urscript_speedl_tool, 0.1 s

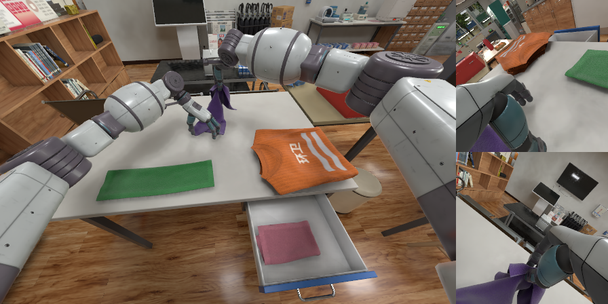R -45 359 765, -5 98 17, -26 -17 95, 1, tips 21 46 154, 29 68 155, 5 67 155. L -123 507 567, 0 100 -1, -98 0 21, 91, tips 21 -4 153, 30 -115 155, 6 -117 154. Base. Head -6 49. Camera 1349, 0 75 66, 100 0 0

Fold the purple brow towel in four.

speedl(in_tool([0.000, 0.000, 0.000, 0.00, 0.00, 0.00]), a=5) # right
rq_move(255) # right
set_thumb([0.000, 0.000, 0.000]) # right
set_index([0.000, 0.000, 0.000]) # right
set_middle([0.000, 0.000, 0.000]) # right
speedl(in_tool([-0.018, -0.033, -0.013, 0.00, 0.03, -0.63]), a=5) # left
rq_move(98) # left
set_thumb([-0.002, -0.033, -0.001]) # left
set_index([0.000, 0.037, -0.002]) # left
set_middle([-0.001, 0.034, 0.000]) # left
set_base([0.000, 0.000, 0.00])
set_head([0.00, 0.00])
